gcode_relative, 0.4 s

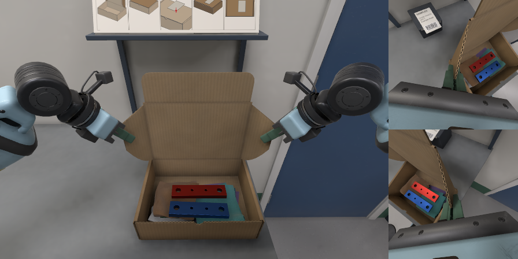R 566 -188 208, 42 39 -82, 69 -73 1, 3. L 564 169 209, 43 -38 -82, -67 -74 -1, 3. Base. Head 0 36. Camera 182 0 510, 81 0 -59, 0 -100 0

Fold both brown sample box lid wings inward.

T1 G91 G1 X-8.3 Y10.0 Z-0.1 A0.0 B0.3 C-11.0 S4.2
T2 G91 G1 X-7.6 Y-10.7 Z-0.1 A0.0 B-0.1 C11.4 S4.7
